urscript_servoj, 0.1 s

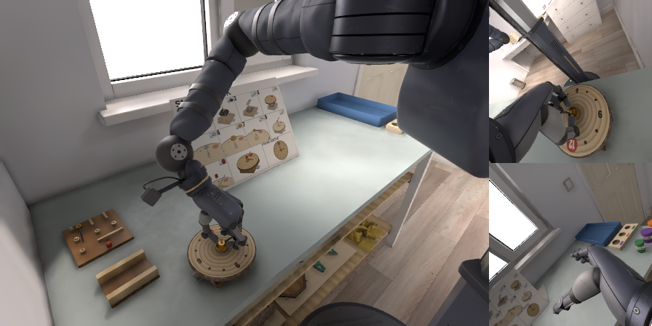R joints -25 32 16 133 66 -38 53, 435 -223 262, 36 88 -30, 92 -39 -3, 96, tips 15 -12 123, 21 106 124, 4 106 125, -13 107 122, -28 104 102. L joints 84 20 135 112 -106 -65 119, 124 430 49, 0 0 -100, 52 86 0, 11, tips 17 -28 106, 18 -65 107, 6 -45 69, -10 -40 60, -21 -40 55. Torso joints 742. Base. Camera -274 444 497, 84 -13 -52, -15 -99 0
servoj([-0.4332, 0.5602, 0.2824, 2.3195, 1.1526, -0.6671, 0.9283]) # right
rq_move(0) # right
set_thumb([0.015, -0.012, 0.123]) # right
set_index([0.021, 0.106, 0.124]) # right
set_middle([0.004, 0.106, 0.125]) # right
set_ring([-0.013, 0.107, 0.122]) # right
set_little([-0.028, 0.104, 0.102]) # right
servoj([1.4631, 0.3404, 2.3620, 1.9496, -1.8482, -1.1356, 2.0724]) # left
rq_move(225) # left
set_thumb([0.017, -0.028, 0.106]) # left
set_index([0.018, -0.065, 0.107]) # left
set_middle([0.006, -0.045, 0.069]) # left
set_ring([-0.010, -0.040, 0.060]) # left
set_little([-0.021, -0.040, 0.055]) # left
set_torso([0.742])
set_base([0.000, 0.000, 0.0000])

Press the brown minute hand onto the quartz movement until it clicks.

servoj([-0.4332, 0.5608, 0.2846, 2.3215, 1.1526, -0.6690, 0.9312]) # right
servoj([1.4995, 0.3435, 2.3435, 1.9770, -1.8729, -1.1299, 2.0678]) # left
rq_move(226) # left
set_thumb([0.017, -0.029, 0.106]) # left
set_middle([0.006, -0.044, 0.073]) # left
set_ring([-0.010, -0.040, 0.064]) # left
set_little([-0.022, -0.040, 0.058]) # left
set_torso([0.741])
set_base([0.000, 0.000, 0.0001])
